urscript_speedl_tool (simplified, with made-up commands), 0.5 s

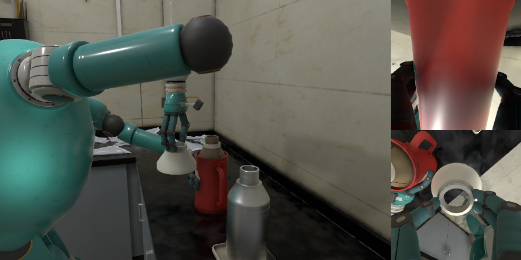R -55 214 768, -1 100 -1, -42 -1 -91, 51, tips 0 -34 145, 12 34 147, -12 33 146. L 55 374 868, 50 17 -85, 86 0 51, 103, tips 0 60 146, 12 -60 147, -12 -59 147. Base. Camera 471, 0 22 97, 100 0 0

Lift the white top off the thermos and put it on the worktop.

right: speedl(in_tool([0.035, 0.026, 0.235, 0.00, 0.00, 0.05]), a=5)
right: rq_move(184)
right: set_thumb([0.000, 0.000, 0.000])
right: set_index([0.000, 0.000, 0.000])
right: set_middle([0.000, 0.000, 0.000])
left: speedl(in_tool([0.000, 0.000, 0.000, 0.00, 0.00, 0.00]), a=5)
left: rq_move(77)
left: set_thumb([0.000, 0.000, 0.000])
left: set_index([0.000, 0.000, 0.000])
left: set_middle([0.000, 0.000, 0.000])
set_base([0.000, 0.000, 0.000])
